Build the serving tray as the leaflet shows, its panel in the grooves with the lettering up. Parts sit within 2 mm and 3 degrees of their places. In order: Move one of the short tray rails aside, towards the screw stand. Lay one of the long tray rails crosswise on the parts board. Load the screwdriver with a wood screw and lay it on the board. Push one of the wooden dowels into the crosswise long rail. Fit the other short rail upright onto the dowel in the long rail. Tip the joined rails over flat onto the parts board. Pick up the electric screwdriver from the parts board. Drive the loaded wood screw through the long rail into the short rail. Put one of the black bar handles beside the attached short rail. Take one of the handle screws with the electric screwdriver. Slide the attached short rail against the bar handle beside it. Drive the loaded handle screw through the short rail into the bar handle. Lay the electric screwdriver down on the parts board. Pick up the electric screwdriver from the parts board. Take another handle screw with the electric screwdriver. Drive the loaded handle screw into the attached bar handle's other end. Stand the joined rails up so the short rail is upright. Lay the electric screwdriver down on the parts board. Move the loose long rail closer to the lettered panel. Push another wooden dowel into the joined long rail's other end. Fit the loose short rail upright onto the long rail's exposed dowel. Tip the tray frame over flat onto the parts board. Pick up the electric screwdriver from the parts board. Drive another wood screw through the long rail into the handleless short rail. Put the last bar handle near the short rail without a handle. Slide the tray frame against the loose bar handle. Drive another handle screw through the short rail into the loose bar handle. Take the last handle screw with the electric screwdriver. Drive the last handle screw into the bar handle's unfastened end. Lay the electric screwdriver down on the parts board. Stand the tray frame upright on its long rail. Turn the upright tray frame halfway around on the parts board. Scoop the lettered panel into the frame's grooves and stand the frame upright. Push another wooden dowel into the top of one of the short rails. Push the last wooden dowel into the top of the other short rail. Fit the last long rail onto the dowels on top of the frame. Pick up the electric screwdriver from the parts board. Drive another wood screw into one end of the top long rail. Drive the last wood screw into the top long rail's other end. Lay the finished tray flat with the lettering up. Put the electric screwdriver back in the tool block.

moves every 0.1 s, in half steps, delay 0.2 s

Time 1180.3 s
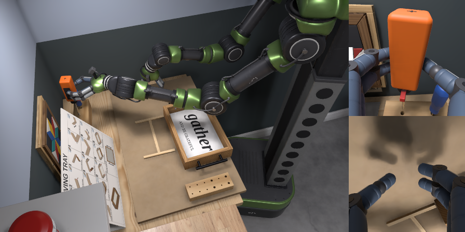C550 R464756508508600496599492489032t500475645i512524647m488524646e558714536 L385709463403514481481504598035t500527644i512474645m488474645e530705448

hold
hold
hold
hold
hold
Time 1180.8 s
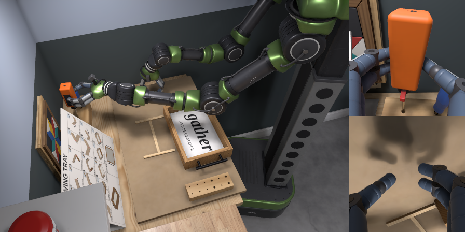C550 R464756508508600496599492489032t500475645i512524647m488524646e558714536 L385714462403515480480502598035t500527644i512474645m488474645e529705447

hold
L505494502
L506494504
L506494504
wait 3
L503498501
L503502501
L501506502
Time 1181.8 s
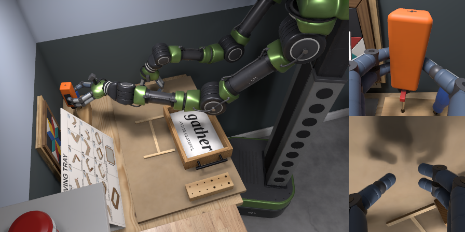C550 R464756508508600496599492489032t500475645i512524647m488524646e558714536 L385714462403515480481502598035t500527644i512474645m488474645e530705448

L501510502
L503510501
L503510501
L504510501
L504510501
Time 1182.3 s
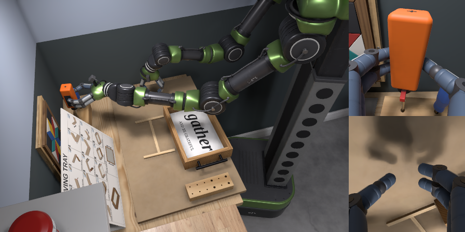C550 R464756508508600496599492489032t500475645i512524647m488524646e558714536 L385716462403515480480502598035t500527644i512474645m488474645e529705448

L504508501
L504506501
hold
hold
L503496503
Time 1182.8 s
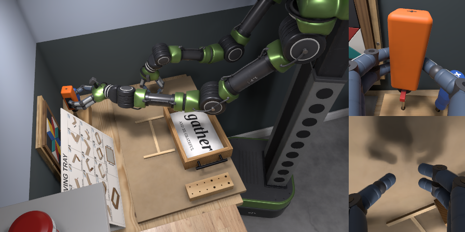C550 R464756508508600496599492489032t500475645i512524647m488524646e558714536 L385719462403515480481502598035t500527644i512474645m488474645e529705448

hold
hold
L504510501
L504524501
L504538501
L503542501
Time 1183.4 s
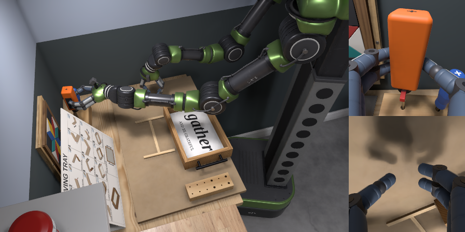C550 R464756508508600496599492489032t500475645i512524647m488524646e558714536 L385721462403515480481502598035t500527644i512474645m488474645e529705448

L503542501
L504538501
L504530501
L504522501
L504512501
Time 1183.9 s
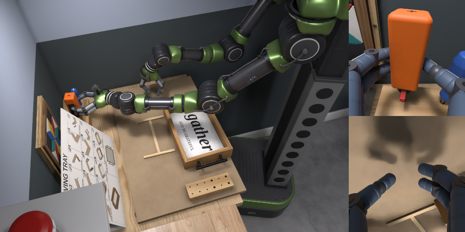C550 R464756508508600496599492489032t500475645i512524647m488524646e558714536 L385730462403515480481502598035t500527644i512474645m488474645e527703448

hold
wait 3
Lt500481494i500516495m500517495
Lt500501500i500501500m500501500
Lt500501500i500499500m500499500
Lt500502500i500497500m500497500
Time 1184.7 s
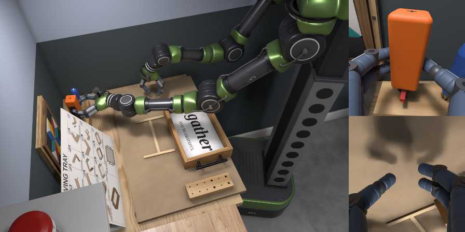C550 R464756508508600496599492489032t500475645i512524647m488524646e558714536 L385732462403515480481502598036t500527645i512474645m488474645e527703448

Lt500502500i500496500m500496500
Lt500507500i500492500m500492500
Lt500508501i500492501m500492501
L504500501i500494501
Lt500503500
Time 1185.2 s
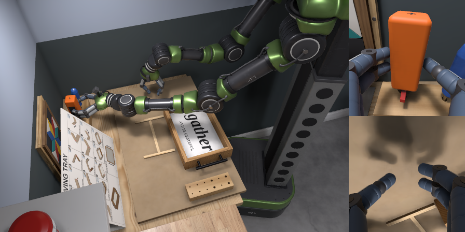C550 R464756508508600496599492489032t500475645i512524647m488524646e558714536 L385732462403515480481502598048t500533645i512468646m488468646e527703448

hold
hold
hold
L521494505
L537492508i500499500
L558490513
